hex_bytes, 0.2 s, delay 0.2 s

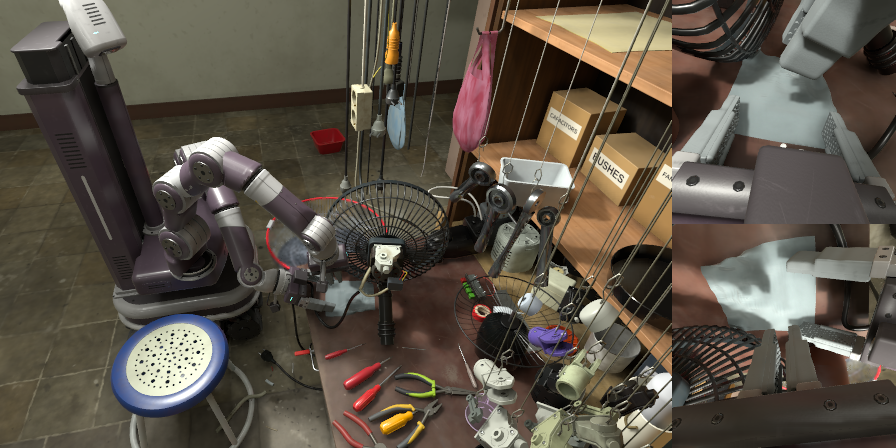R 0 827 776, 18 94 29, -98 20 -5, 11. L -15 897 779, 94 35 2, 2 0 -100, 86. Camera 915, 0 64 77, 100 0 0

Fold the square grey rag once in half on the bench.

85C8017EF800800800E1680080080080080080016C
